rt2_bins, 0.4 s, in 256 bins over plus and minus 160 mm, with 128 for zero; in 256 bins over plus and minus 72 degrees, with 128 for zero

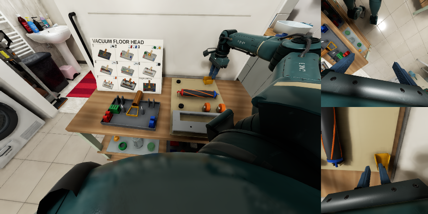R 405 -656 926, 1 -1 -100, 92 -39 1, 24. L 364 203 1162, 0 0 -100, 0 100 0, 110. Base. Head -34 49. Camera 94 -44 1301, 55 -37 -75, -57 -82 0

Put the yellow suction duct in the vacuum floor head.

0 131 126 106 128 128 128 199 128 128 128 128 128 128 0 128 128 128 128 128
